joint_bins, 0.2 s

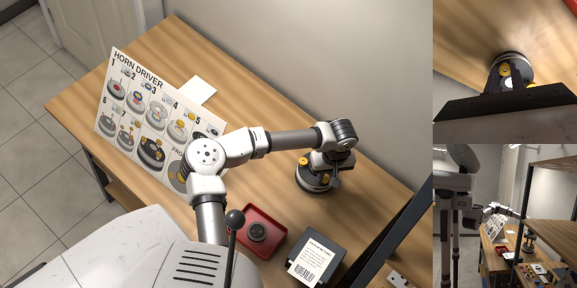R joints -67 97 103 93 84 77 97, 746 208 892, 0 1 -100, -86 51 0, 23. Torso joints 674. Base. Camera 97 -155 2195, 31 42 -85, 79 -62 -1

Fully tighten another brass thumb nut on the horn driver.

128 128 128 129 128 128 128 88 128 128 128 128
